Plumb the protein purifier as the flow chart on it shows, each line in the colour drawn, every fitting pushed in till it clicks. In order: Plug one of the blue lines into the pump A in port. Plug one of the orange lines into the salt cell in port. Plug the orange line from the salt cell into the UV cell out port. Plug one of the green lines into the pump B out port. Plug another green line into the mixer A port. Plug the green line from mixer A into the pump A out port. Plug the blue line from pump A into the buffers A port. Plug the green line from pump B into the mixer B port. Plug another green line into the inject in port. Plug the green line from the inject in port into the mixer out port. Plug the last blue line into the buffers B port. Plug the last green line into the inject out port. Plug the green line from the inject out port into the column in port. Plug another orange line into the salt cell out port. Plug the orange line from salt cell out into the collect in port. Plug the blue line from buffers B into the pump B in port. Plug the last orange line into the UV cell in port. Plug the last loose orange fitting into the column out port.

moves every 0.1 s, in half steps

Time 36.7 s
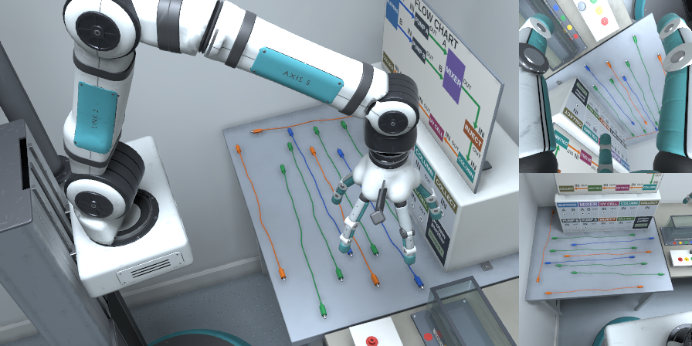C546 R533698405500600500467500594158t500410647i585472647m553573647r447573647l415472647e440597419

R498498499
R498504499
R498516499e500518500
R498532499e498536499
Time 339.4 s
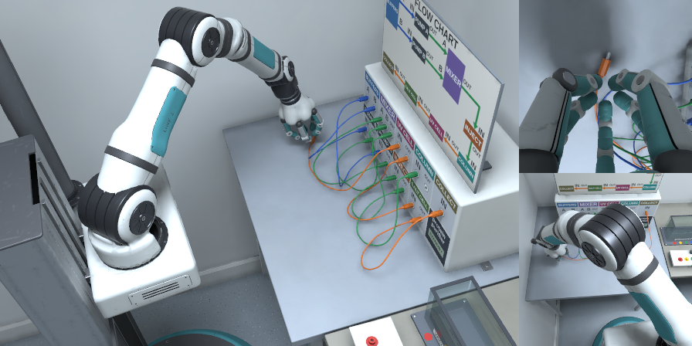C546 R506782555528596508556491418022t500480647i518494646m511515646r489515646l482494647e450652486

Rl499500500
hold
R499498496
R499498496501498498500
R499498497503498492500
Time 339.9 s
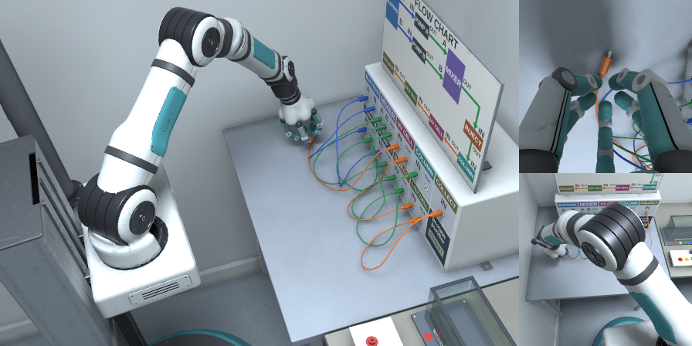C546 R506782555528596508557490418023t500480646i519494646m511516647r488516647l481494647e450652486

R499500497504496487500
R501500498510492482500
R501502498515490480500
R501502498518490485500
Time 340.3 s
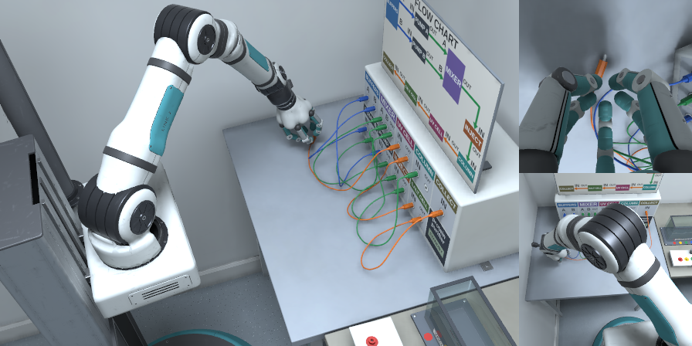C546 R507783555539591516559489420023t500480646i519494646m511516647r488516647l481494647e448650486

R501502498521488492500
R503502497522488499500
R501502496520490504500
R501500496516492509500
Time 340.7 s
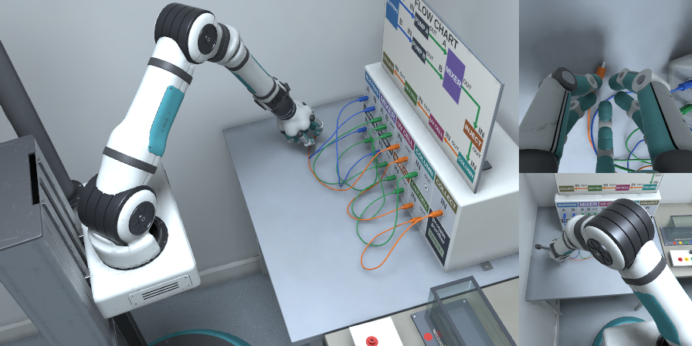C546 R507784556538586533566500424023t500480646i519494646m511516647r488516647l481494647e450648483

R501500496513492513500
R504498499513494513500
R503500499513494513500
R500500500508492513500
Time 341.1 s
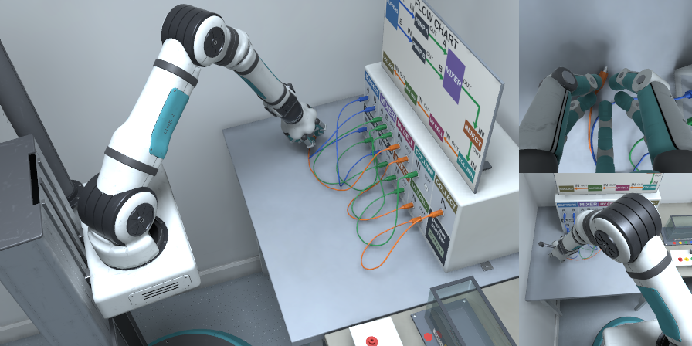C546 R507784556528586543569513428023t500480646i519494646m511516647r488516647l481494647e454648480

R501500498503490516500
R503502499496490518500
R503504497493490521500
R504504495486488523500
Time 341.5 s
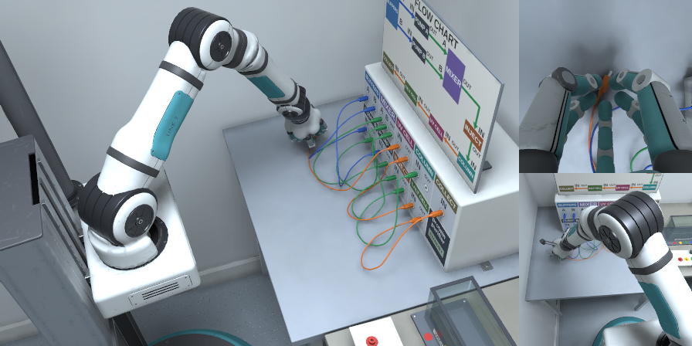C546 R507785557516588545571521433023t500480646i519494646m511516647r488516647l481494647e457650479

R506502496481488519500
R503502499476490509500
R500502500473492504500
R502498501475494498500
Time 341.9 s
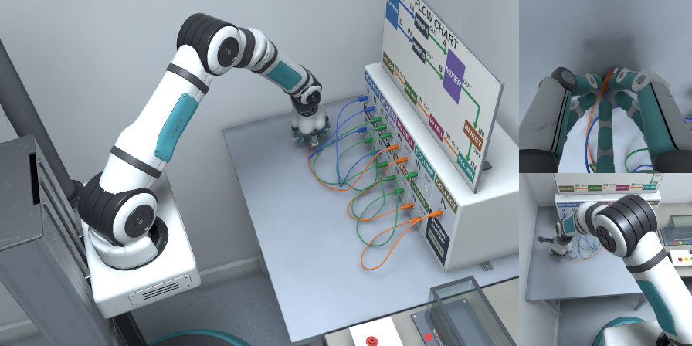C546 R508786557504595530575517436023t500480646i519494646m511516647r488516647l481494647e459654481

R504500499480496496500
R503510505
R502522507
R501522504500500500500
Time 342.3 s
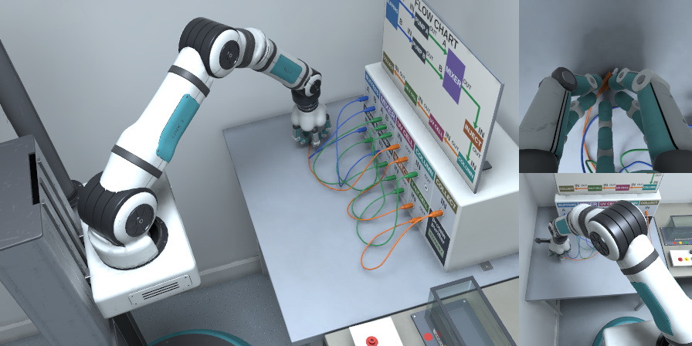C546 R509789558505598521576510436023t500480646i519494646m511516647r488516647l481494647e459658485

R497516501
R498510499
R499508497
R500508500i501499502
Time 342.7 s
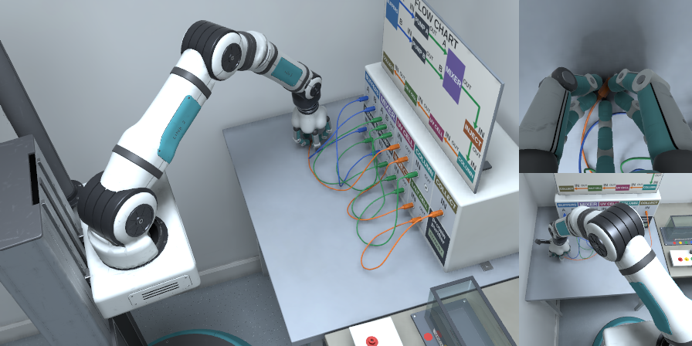C546 R509791558506597521576510436023t500480646i517495645m511516647r488516647l481494647e460660485

R501508504i502499502
R503508505
R499508502500500500500t500501500m499499500r501499500l502501500
R498502499512500496500i499500500m499498499r501499499l502501499
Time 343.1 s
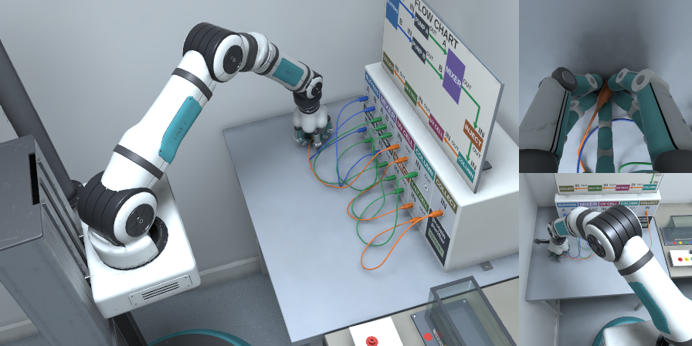C546 R510792560506597522576510436023t500480646i518494646m511516647r488515646l482494647e460662486

R495502496524500491500t500504498i495502498m496495497r504495497l506502497
R496502494524500491500t500505497i493502496m495494496r504495496l507502496
R497500495520502492500t500505497i492503496m495494496r504494497l507502496
R499498496520502492500t500504498i492503496m497495497r504494497l506502497
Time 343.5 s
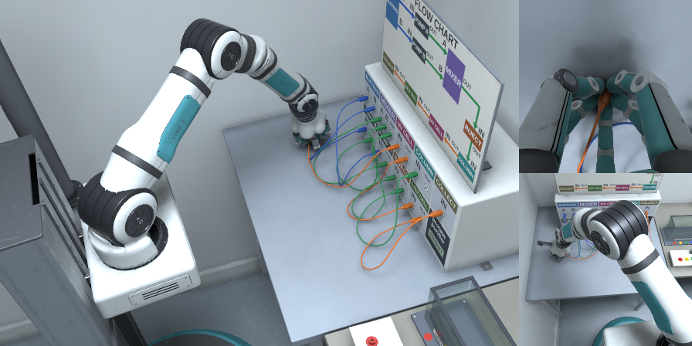C546 R509792560512592537576515437012t500485644i515495644m507511644r492511644l487496644e460658484

R498494493517500493500t500502500i495502498m498497499r502496499
R498492493515500494500t500502500i494502497m498496498r503496498l505502498
R500492494510500495500t500502499m497496498
R500492494506500496500t500500499i497501498m499499499r501499499l502501499
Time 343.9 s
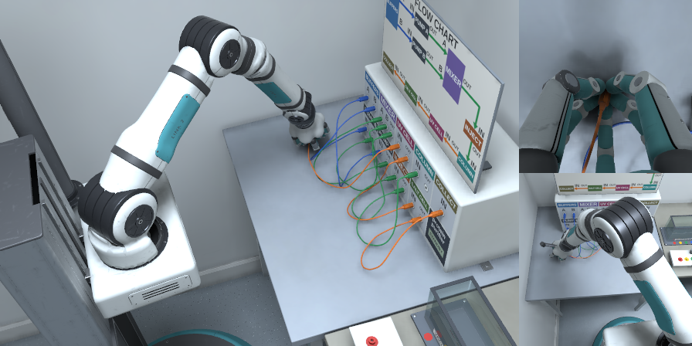C546 R509791560516587546577518439010t500486644i514495645m507510644r493510644l488496644e460656482

R499490496
R497488497504500499500
R497482495507500498500t500501500
R499476496510500495500
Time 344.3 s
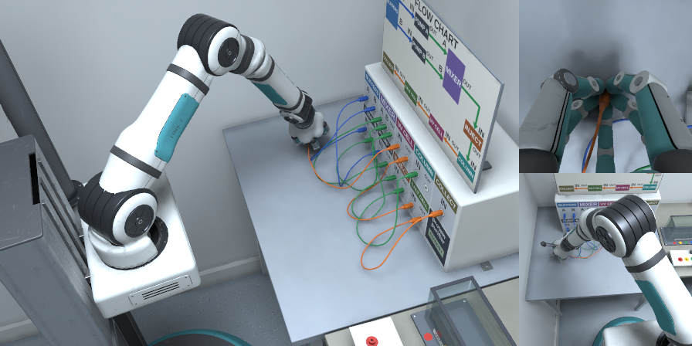C546 R509789559517585549577519439011t500485644i514495644m507510644r492510644l487496644e459653481

R499470496513502494500i497501499
R497472495512502496500
R499484496
hold
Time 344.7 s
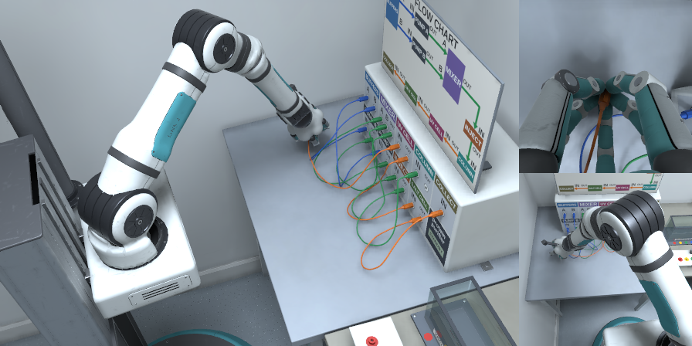C546 R509784559520581555577521440011t500485644i514495645m507510644r493510644l487496644e458650479

hold
hold
R494490492496502499500t500502499i495502497m497496498r502497498l504502498
R492480485492506497500t500507496i488504493m493491493r506491494l511504493
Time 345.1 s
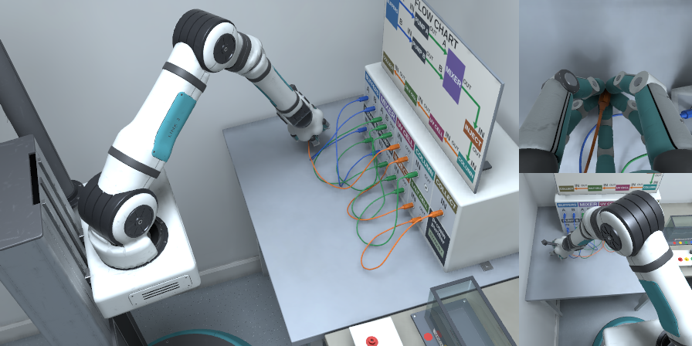C546 R509784558521582554577520439011t500485644i514495645m507510644r493510644l487496644e458649478

R488470473491508497500t500511493i483506488m490486489r510487489l516506489
R484466459489508496500r509487490
R479460442484510492500i484506489
R472454425481512487500t500510494i483506489m490486489r509487490l516506489
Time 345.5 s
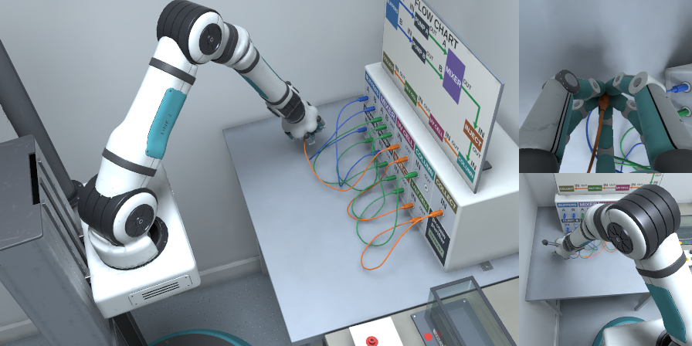C546 R507778552526585546574514434007t500487643i513495644m506509643r494509642l489496643e452641474

R472456419481512487500t500512492i481507486m489484486r510485488l519507487
R482464422487512489500t500514491i478508484m487482484r512483486l521508485
R489472427491512491500t500515490i477508482m486481482r513482484l522508483
R497474421493514489500
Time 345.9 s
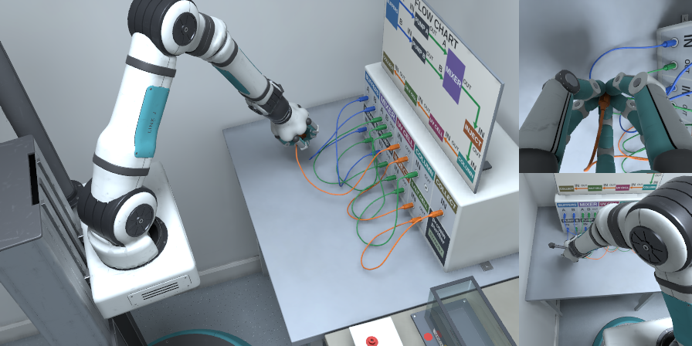C546 R503768534538587533567498426007t500487643i512495644m506509643r494508642l489496643e444630466

R508472408492518485500m486481483r512482485
R517472398494520481500
R522472396494522479500
R524472396497522478500
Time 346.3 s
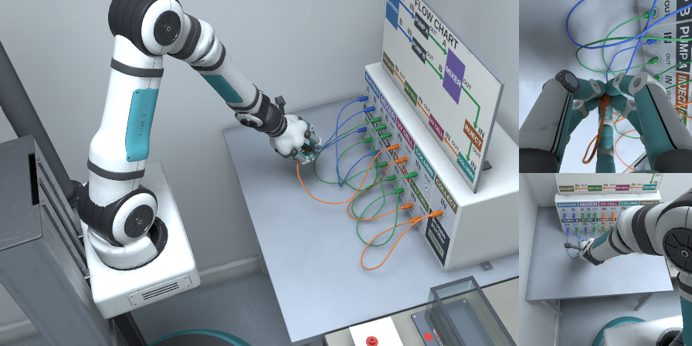C546 R506762515551583524557488419007t500487643i512495643m506509643r494508642l489496643e439624457

R524474396499522478500
R524474396503522480500
R524474396505524478500
R530476403508524477500
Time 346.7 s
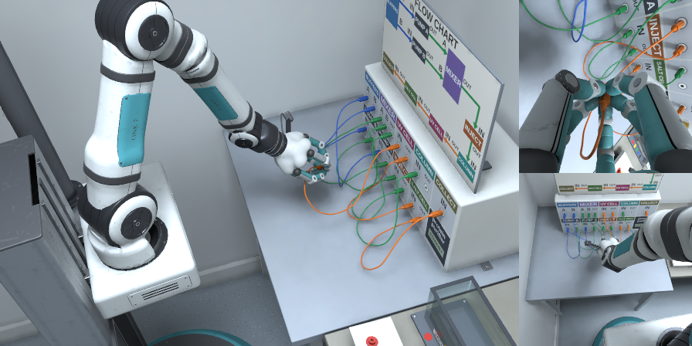C546 R513755490568572514538481409007t500487643i512495643m506509643r494508642l489496643e437620448

R541482415511522478500
R556490432513520479500
R571496450516518478500
R580502461520516477500
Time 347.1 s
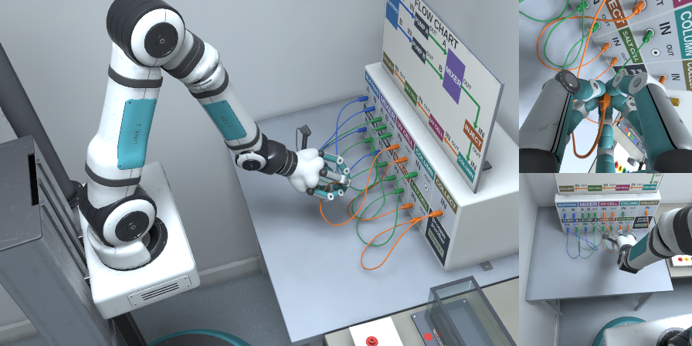C546 R525753475580559510521486403006t500487643i512495643m506509643r494508642l489496643e444622446

R587506468524514478500
R587506472526512479500
R587506474528510478500t500513492i480507486m489484486r510486488l518506487
R579506478528506478500t500514491i478508484m488482484r511484486l520507485
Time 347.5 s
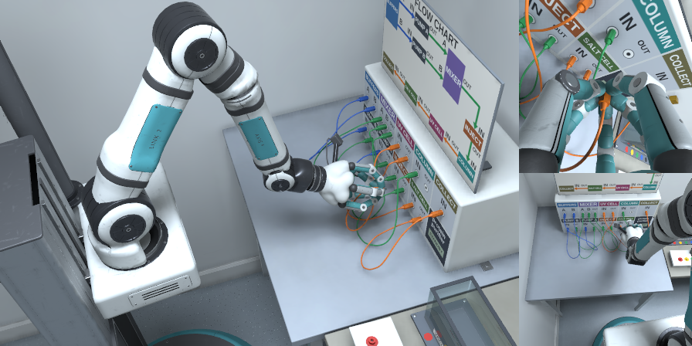C546 R545754469590543512511503401007t500487643i512495643m506509643r494508642l489496643e460630447

R571506482530502480500t500515490i477508482m487481483r512483485l522507484
R558504490531498483500
R545504498528496486500
R531504502520496490500
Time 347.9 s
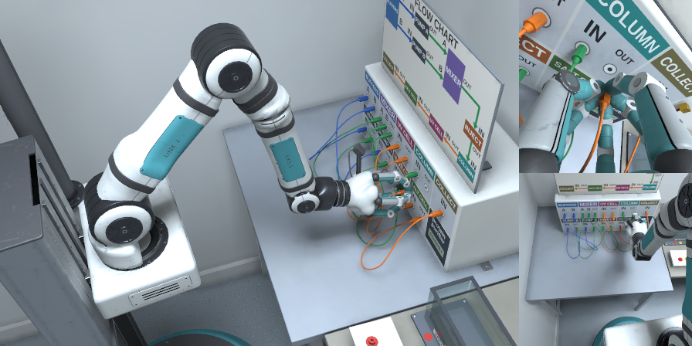C546 R559755467594528520513524404007t500487643i512495643m506509643r494508642l489496643e472640445

R521502501515496492500t500510494i484506489m491487490r507489492l514505491
R508500501t500509495i485506490
R503498499m491488490
hold
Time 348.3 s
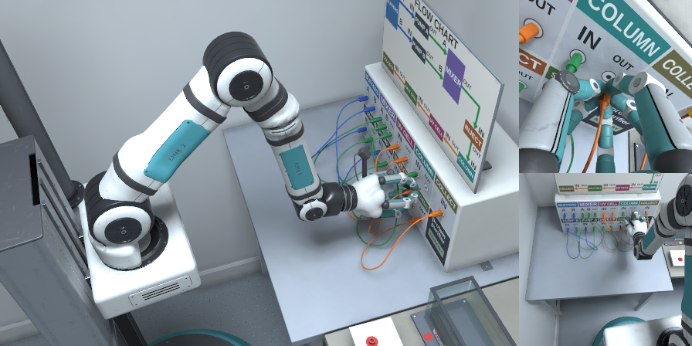C546 R562755468594523523516530406007t500487643i513495644m506509643r494508643l489496643e475643444

R499498497
hold
R505500497503498499500
R513500498503494497500
R515500499503494497500
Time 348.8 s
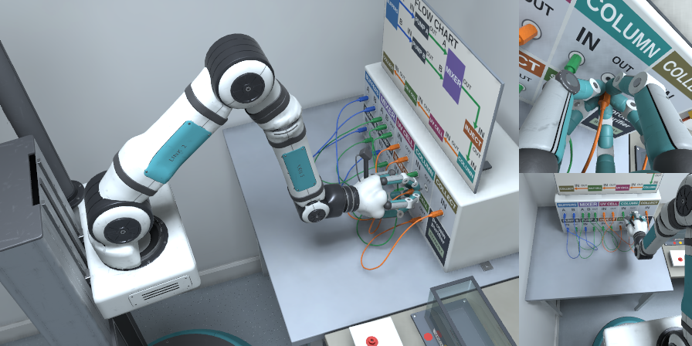C546 R563755468594522525518530406007t500487643i513495644m506509643r494508643l489496643e476644443

R514498503
R510498501t500510494i484506489m491487490r509488491l515506490
R508498501
Rt500512493i481507487m489485488r510486488l518506487
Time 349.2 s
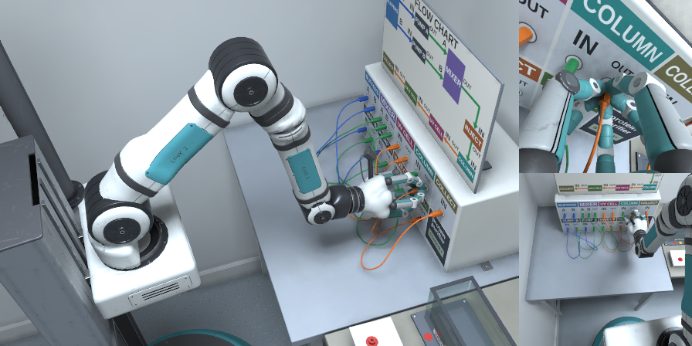C546 R565756469594521527520531407007t500487643i512495644m506509643r494508643l489496643e477645443

R506498500t500514491i478508484m488483485r512483485l521507485
Rt500516490i476509482m486481483r513481483l523508483
hold
Rl523508483
R504498499501500498500t500523483i468511471m481474472r519474473l531510472
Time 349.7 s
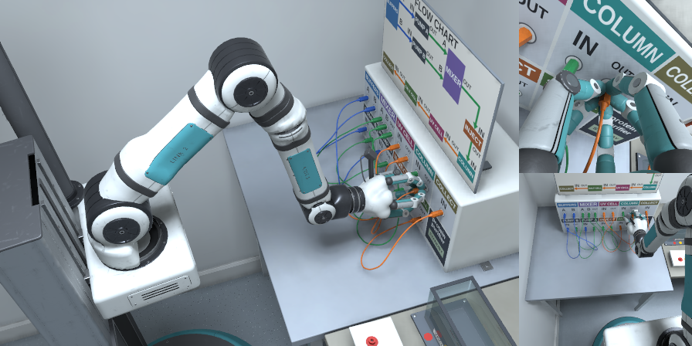C546 R566756469594521527520531407006t500487643i512496644m506509643r494508642l489496643e478645443

R504498499501500496500t500524481i466512468m480472469r520473470l533511469
R504498499501500496500t500524481r520473469
R506498500501500496500i466512467
R510498501
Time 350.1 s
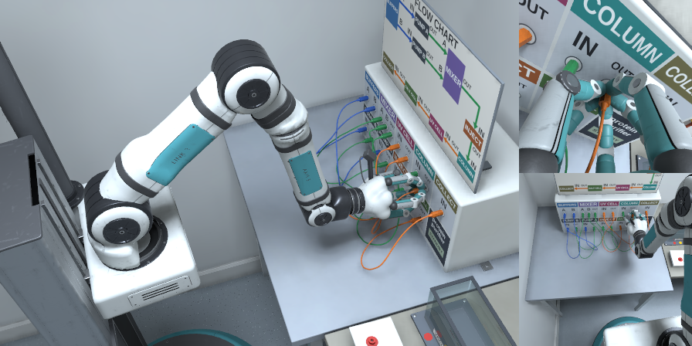C546 R566756469594519527521531407006t500488643i512496643m506509642r494508642l490497642e479646443

R512498502
R516500501
R520500503
R522500503
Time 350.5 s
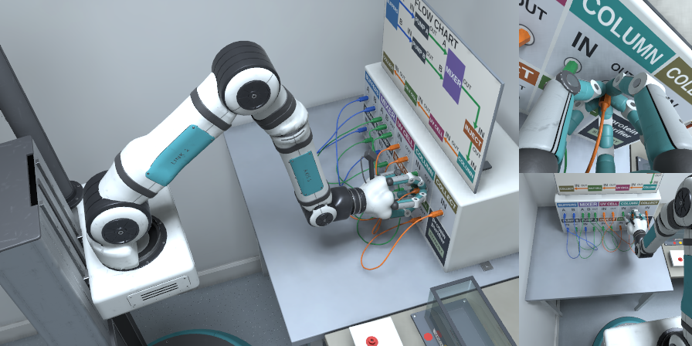C546 R566756469594518527521531407006t500488642i512496643m506509642r494508642l490497642e479647443

R524500504
R526500504
R520502503
hold
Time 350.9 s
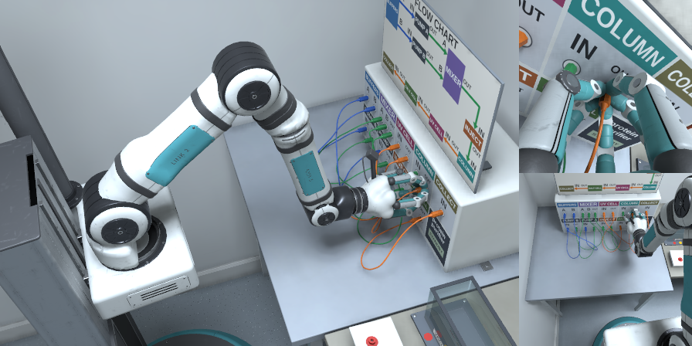C546 R567756469594518527521531407006t500488642i512496643m506509642r494508642l490497642e479648443

hold
R510500501500500500500
R503498499i466511469r519473471
R501498498t500517489i474509479m485479480r514480481l524508480
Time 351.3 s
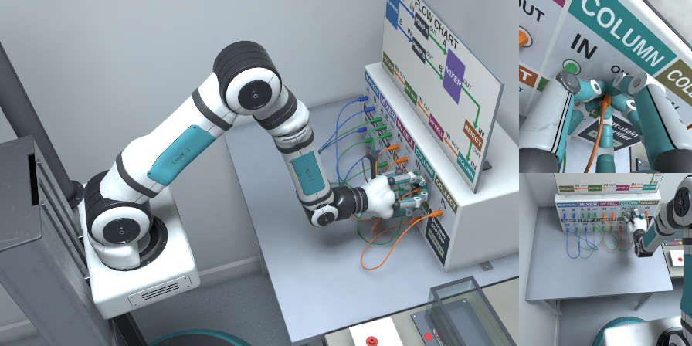C546 R567756469594518527521531407006t500488643i512496643m506509642r494508642l490497642e479647443

R499498497t500502499i493503495m497495496r503496497l506502496
Rt500491504i508498503m506508504r494509504l491497504
R499498497t500489503i510497503m508510504r492511504l488496504
R499498497t500489503i510497503m508511504r491511504l487496504
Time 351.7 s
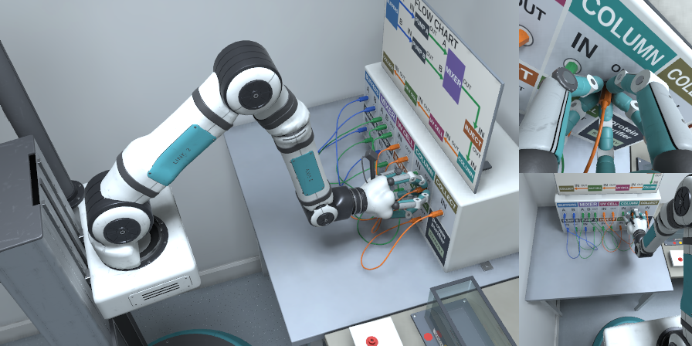C546 R567756469594518527521531407023t500480645i516494644m511515645r489516645l482494646e479647443

R497498497i510497503m505506502r495506502l493498502
R495496496t500496502i509498504m503504502r499501501l498500501
R491496495t500500501i508498503l501500500
R483496494t500502500m500499500
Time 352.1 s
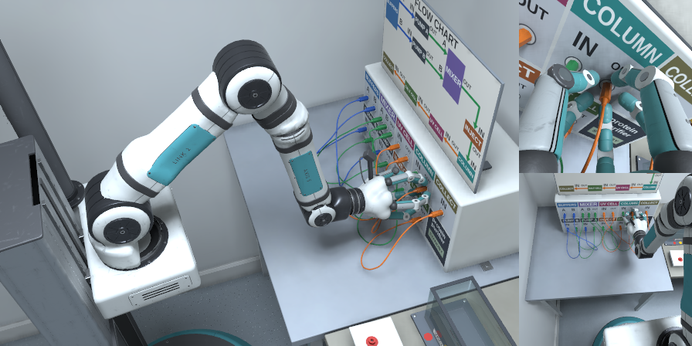C546 R565756469594518527521531407033t500475647i525492648m514520647r486519647l478493647e479647443

R479498493t500503499i502500501
R483496494499500504500i497501499
R489494496497500508500i495501499m499499500
R489490496495500515500i496501499
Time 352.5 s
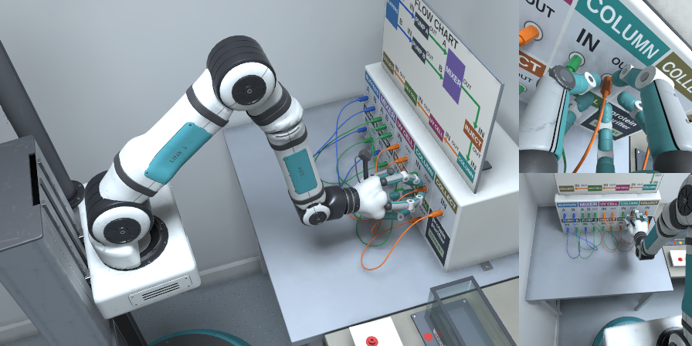C546 R562755468594523527519531407030t500477647i523492647m514518647r486518647l478493647e477644443

R485488495492502523500
R481482494491502528500
R479480493491502533500
R472478489492502531500
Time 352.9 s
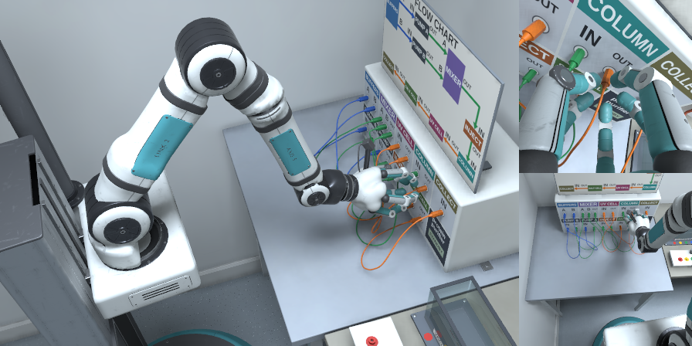C546 R558752467587544523512528405029t500477647i522493647m513518647r486518647l478493647e466633440

R463476484494500525500
R453474476496498520500
R448470466497496514500t500498500i501500500m501501500r499501500l499500500
R448472453499498508500t500495500i505499500m503504500r497504500l495499500
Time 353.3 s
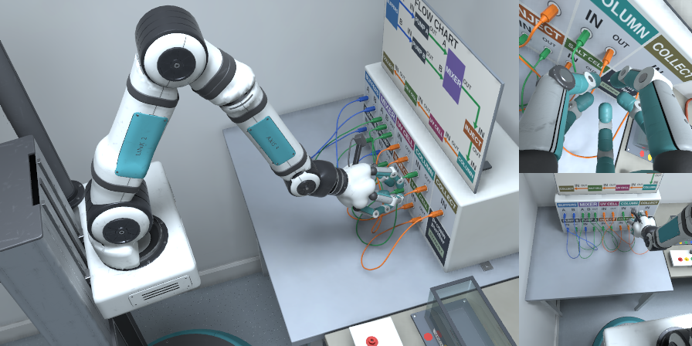C546 R547747461580556523510526404031t500477647i522493647m514518647r486519647l478493647e453623435

R451478444498500506500t500492500i508497500m505507500r495507500l492498500
R463484441499502504500t500490500i510497500m506509500r494509500l490497500
R475490441499504504500t500489500i511496500m507510500r493510500l489496500
R484496453t500489500i511496500m507510500r493510500l489496500
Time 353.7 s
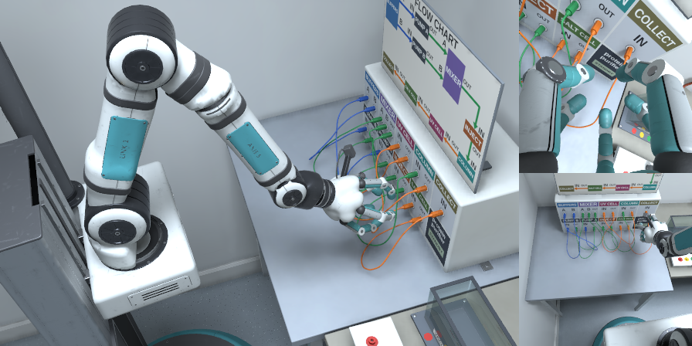C546 R540744449578558521507525404054t500464647i533489647m520528647r479528647l467489647e444618428

R492498468500504500500t500489500i512496500m507510500r493510500l488496500
R497500484500502500500t500489500i512496500m507510500r493510500l488496500
Rt500488500i512496500m507510500r493510500l488496500
Rt500488500i511496500m507510500r493509500l489496500
